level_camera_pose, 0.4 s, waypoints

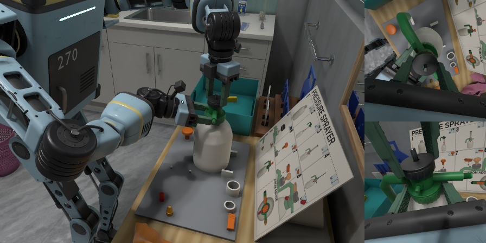R 102 453 728, 96 26 10, 10 0 -99, 63. L 106 393 728, 0 100 0, 60 0 -80, 50. Base. Camera 651, 1 55 84, 100 -1 0
R526613432596526510510500401063 L526598432500600500560500420050 B500500500

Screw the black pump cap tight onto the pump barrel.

R526613432596526510510501401049 L526598432500600500470500405038
